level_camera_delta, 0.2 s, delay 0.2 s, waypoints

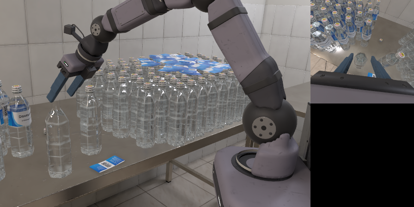R -282 274 911, -55 77 33, 51 0 86, 70. Camera 562, 1 31 95, 100 -4 0

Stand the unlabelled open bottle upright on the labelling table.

R540443476499500500500
